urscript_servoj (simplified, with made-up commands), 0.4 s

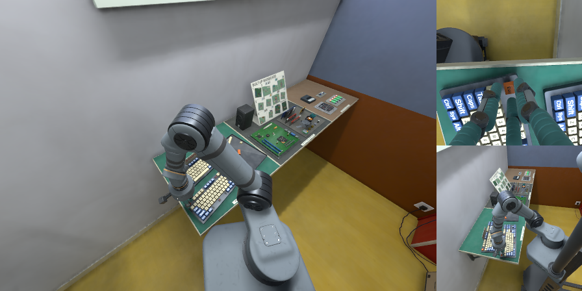R joints -5 -64 33 132 -5 17 83, 321 272 46, 0 0 -100, 32 95 0, 23. Torso joints 852. Base. Camera 18 159 789, 66 -9 -74, -13 -99 0
servoj([-0.0807, -1.1086, 0.5699, 2.3102, -0.0836, 0.3004, 1.4485])
rq_move(209)
set_torso([0.852])
set_base([0.000, 0.000, 0.0000])

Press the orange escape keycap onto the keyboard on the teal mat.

servoj([-0.0782, -1.1071, 0.5680, 2.3116, -0.0838, 0.3012, 1.4440])
rq_move(255)
set_base([0.000, 0.000, 0.0001])
